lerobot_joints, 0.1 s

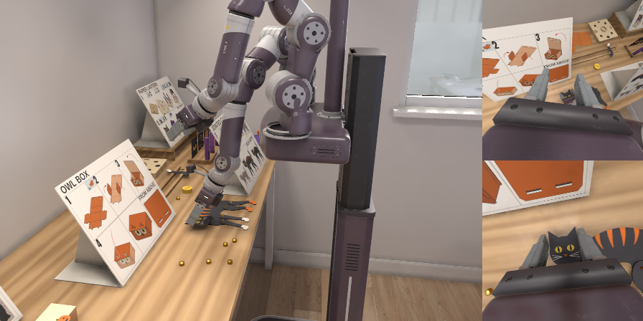R joints -58 47 62 59 78 -25 157, 356 108 835, 50 1 -87, 2 -100 0, 58. L joints 20 -17 48 133 -59 -39 -163, 371 172 1132, 67 -34 -66, -46 -89 0, 50. Torso joints 841. Base. Camera -25 1334 1478, 17 -93 -33, -98 -18 0
{"right_j1.pos": -57.9, "right_j2.pos": 47.5, "right_j3.pos": 61.6, "right_j4.pos": 59.0, "right_j5.pos": 77.6, "right_j6.pos": -25.3, "right_j7.pos": 156.9, "right_grip.pos": 62, "left_j1.pos": 19.5, "left_j2.pos": -16.6, "left_j3.pos": 48.2, "left_j4.pos": 133.2, "left_j5.pos": -59.2, "left_j6.pos": -39.2, "left_j7.pos": -162.7, "left_grip.pos": 53, "t1.pos": 841.1, "forward.pos": 0.0, "left.pos": 0.0, "turn_left.pos": 0.0}

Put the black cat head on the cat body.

{"right_j1.pos": -57.7, "right_j2.pos": 48.0, "right_j3.pos": 61.8, "right_j4.pos": 58.4, "right_j5.pos": 77.1, "right_j6.pos": -25.3, "right_j7.pos": 157.1, "right_grip.pos": 51, "left_j1.pos": 19.5, "left_j2.pos": -16.6, "left_j3.pos": 48.2, "left_j4.pos": 133.2, "left_j5.pos": -59.2, "left_j6.pos": -39.2, "left_j7.pos": -162.7, "left_grip.pos": 53, "t1.pos": 841.1, "forward.pos": 0.3, "left.pos": 0.0, "turn_left.pos": 0.0}
